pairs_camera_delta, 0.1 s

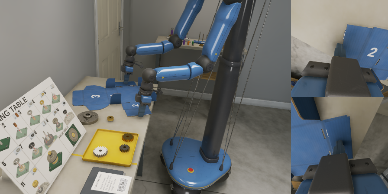R -136 -103 1607, -19 89 42, -27 -46 85, 0. L -25 92 1253, -19 89 41, -27 -45 85, 0. Base. Camera 666, 6 -89 -45

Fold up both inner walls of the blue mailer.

R: position x=+1 y=+3 z=+1 rotation rx=-0.2 ry=+0.0 rz=+0.0 grip=+1 | L: position x=-1 y=-4 z=+2 rotation rx=+0.2 ry=+0.0 rz=+0.0 | base forward=+0 left=+0 turn_left=+0.0
